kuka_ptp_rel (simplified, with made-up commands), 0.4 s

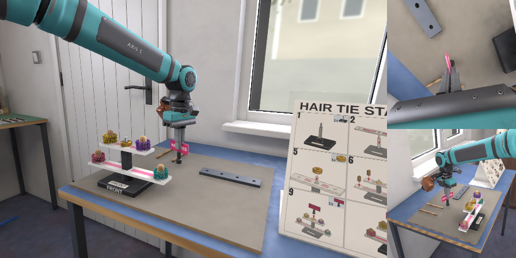R joints 21 13 97 0 71 -89, 723 -253 844, 0 0 -100, -93 38 0, 2. Camera 124 -531 1059, 91 35 -23, 36 -93 3

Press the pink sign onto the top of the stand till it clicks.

PTP_REL {A1 -0.10, A2 -5.48, A3 -0.74, A4 0.05, A5 6.29, A6 -4.30}
GRIP(0.0)
